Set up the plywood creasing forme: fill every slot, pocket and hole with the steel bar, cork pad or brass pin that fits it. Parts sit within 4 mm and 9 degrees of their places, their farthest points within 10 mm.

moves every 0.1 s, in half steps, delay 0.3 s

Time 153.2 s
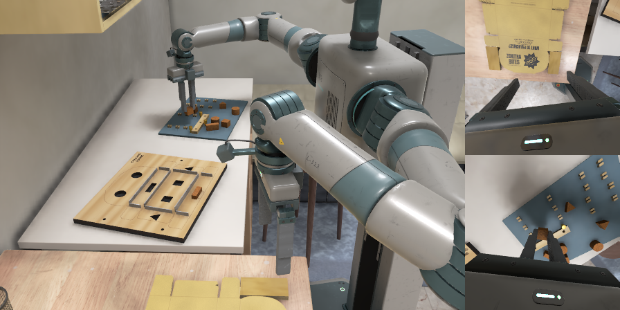C530 R450669637500600500581500558026e527602672 L513639409500600500484500599128e566589345

R497496368498480500500
R497496370498480498500
R497498370498480500500
R497498368500480500500
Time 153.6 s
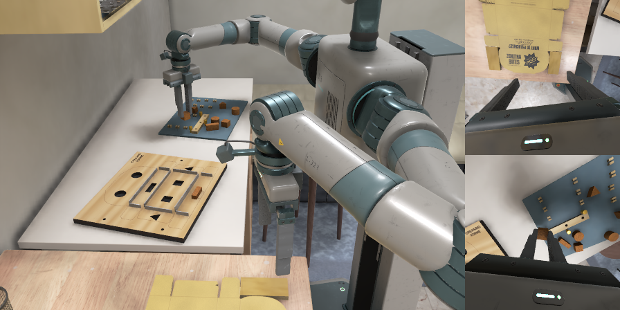C530 R449667614500600501574500568026e515604667 L513639409500600500484500599128e566590345

R497498368500480500500
R495498368500480500500
R497500370498480500500e406516423
R497500370498480500500e407510415
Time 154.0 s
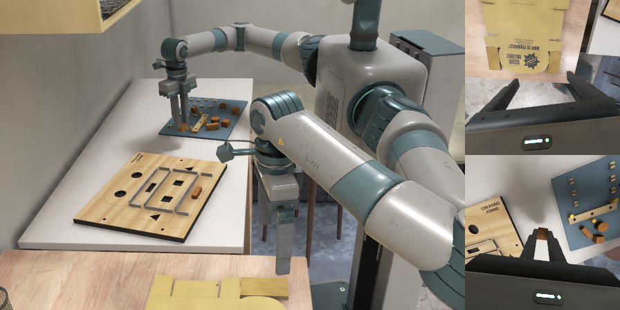C530 R448667590500600501565500576026e498609658 L513639409500600500484500599128e566590345

R497498370498480500500
R495498370500480500500
R497498370500480500500
R497498370500480500500
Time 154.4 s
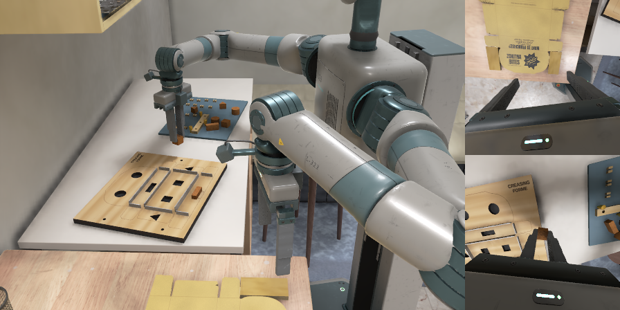C530 R447667567500600500555500584026e482611643 L513639409500600500484500599128e566590345

R497498370498480502500
R497498370498480502500
R497500372498480502500
R497506380498482500500
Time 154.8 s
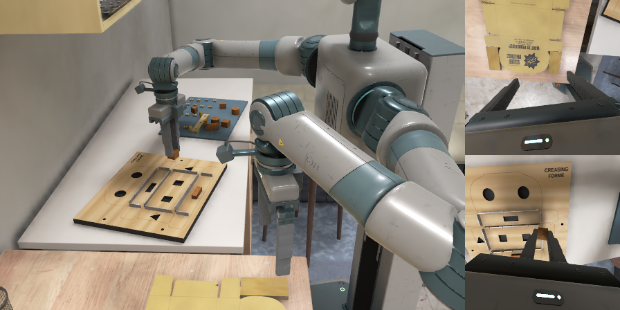C530 R446667543500600501544499590026e467613624 L513639409500600500484500599128e566590345

R496514392498484500500
R497524412498486500500e475510418
R500532432498488502500
R500536460
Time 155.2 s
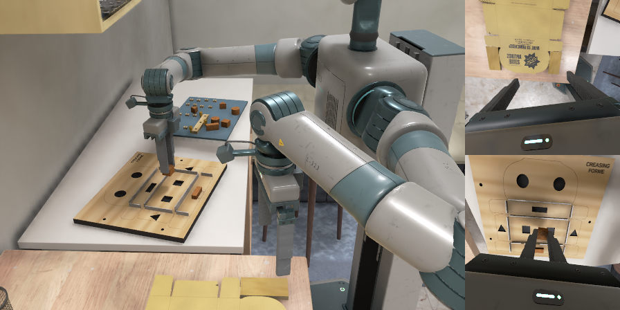C530 R445668521501600500533499594026e458615603 L513639409500600500484500599128e566590345

R501536480
R500528494
R502520500500500500500
R502510502
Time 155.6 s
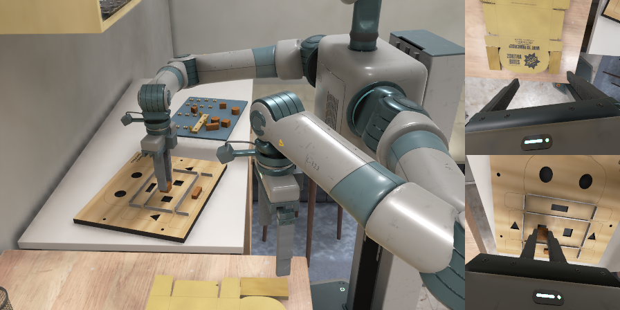C530 R445675511500600500528500596026e456618595 L513639409500600500484500599128e566589345

hold
hold
hold
hold
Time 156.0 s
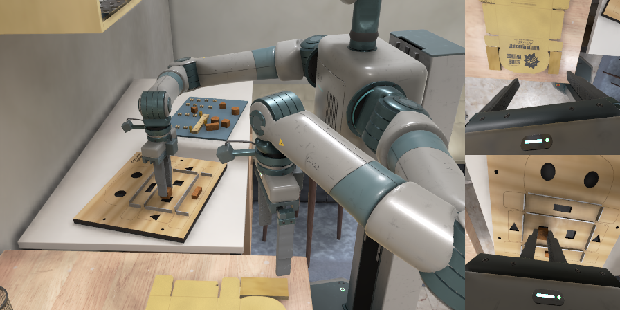C530 R445677511500600500528500596026e457619595 L513639409500600500484500599128e566589345

hold
R502500506
hold
hold
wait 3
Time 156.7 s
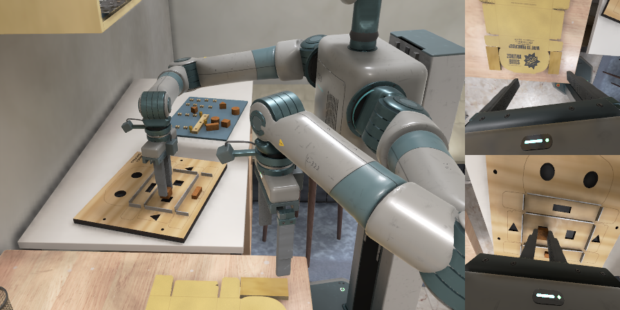C530 R445678511500600500528500596026e457619595 L513639409500600500484500599128e566589345

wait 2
R502500502
R502504502
R502508502
R502512502
R502512502
R502514502
R502516502
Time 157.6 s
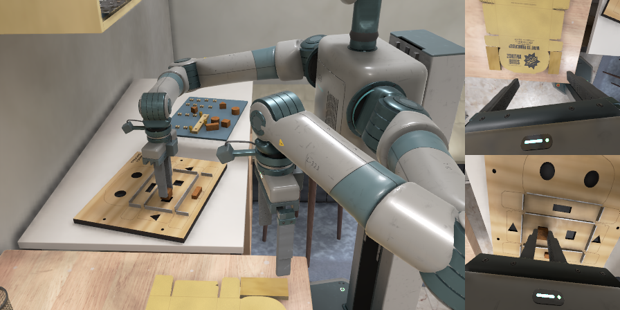C530 R445679511500600500528500596026e457620595 L513639409500600500484500599128e566589345

R502520502
R502524502
R502526502
R502520502
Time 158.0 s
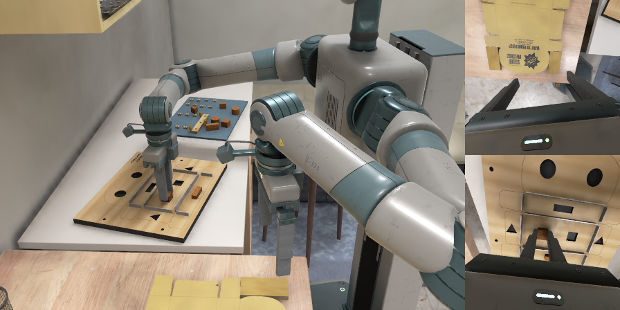C530 R445682511500600500528500596026e457622595 L513639409500600500484500599128e566589345

hold
hold
R502510502
R502500504500500500510
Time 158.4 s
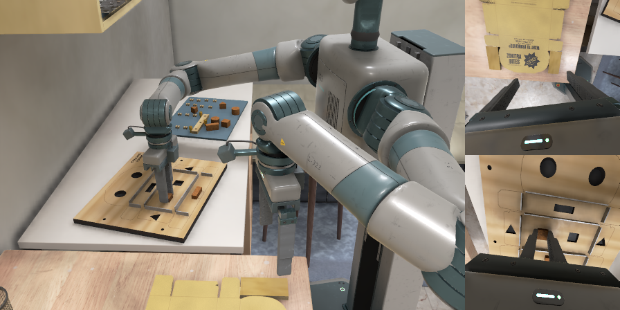C530 R445683511500600500528500596026e457623595 L513639409500600500484500599128e566589345

R502498504500500500505
R502492502
R502480502
R504466502
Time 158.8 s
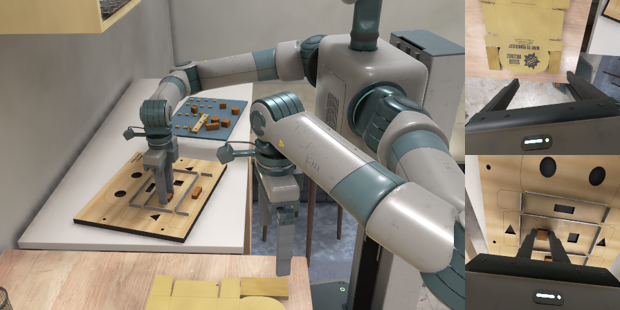C530 R444684512500600500528500596031e457623595 L513640409500600500484500599128e566590345

R505452512
R511442527500500500510
R519448559500502500500
R531460588500504500500
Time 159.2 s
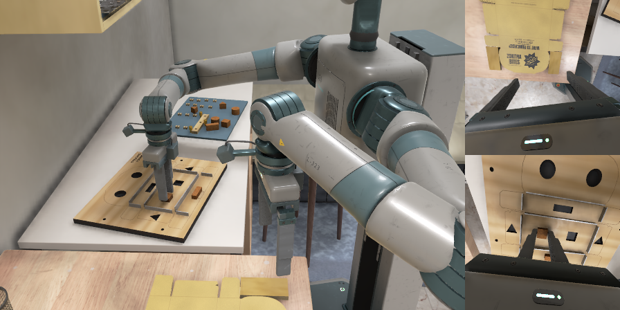C530 R445679512500600500528500596031e457620595 L513639409500600500484500599128e566589345

R538476612500506500500
R543488623
R543496627500506498500
R545498627500506498500
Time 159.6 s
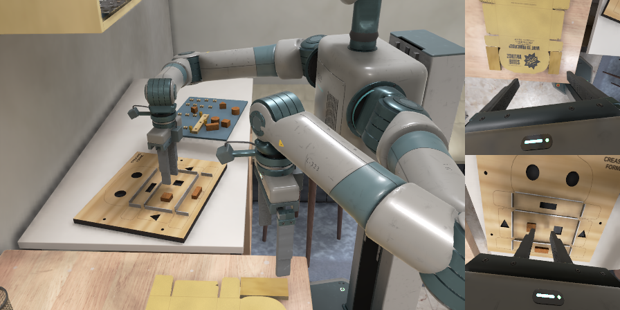C530 R449671525499600500530500595041e460616608 L513639409500600501484499599128e566589345

R545500627500506498500
R545500627500506500500
R543498627502506500500
R545498627502506500500e598474608
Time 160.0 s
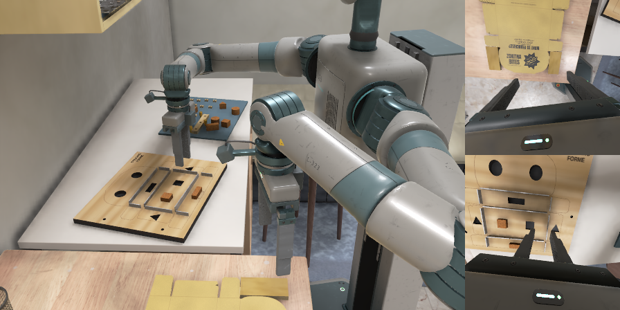C530 R457671547500600499533501594041e472615630 L513639409500600501484499599128e566590345

R545500627502506498500
R543500627500506498500
R543500627500506498500
R545498627
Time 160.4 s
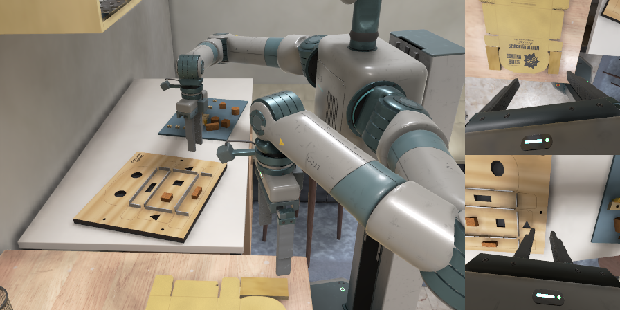C530 R464671570499600500537501593041e490612651 L513639409500600500484500599128e566590345

R545498625500506500500
R545498625502506500500
R543498625502506500500
R543500625502506500500
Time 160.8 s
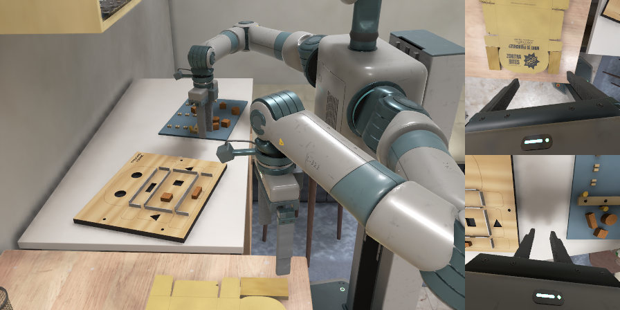C530 R472671593500600499540501592041e514606667 L513639409500600500484500599128e566590345

R540500616500506500500
R538502606
R533506592500504500500
R528510578
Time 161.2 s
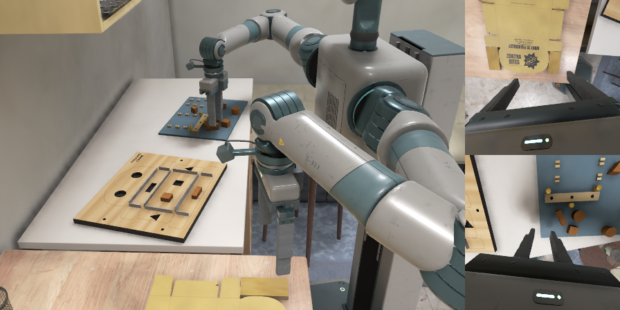C530 R479671615500600500543500590041e539598675 L513639409500600500484500599128e566590345

R521516559502504500500e550488503
R516516543
R509516525
R507514512
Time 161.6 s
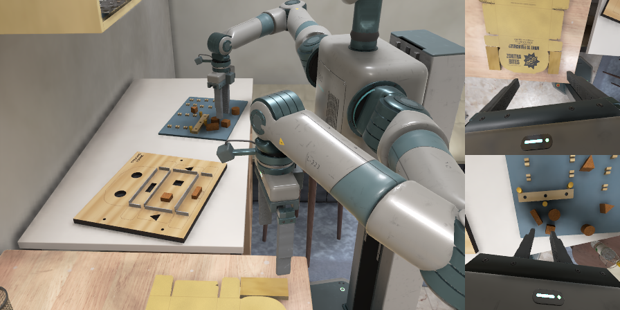C530 R484673630500600499545500589041e554592676 L513639409500600500484500599128e566590345

R504510504
hold
hold
R502498500
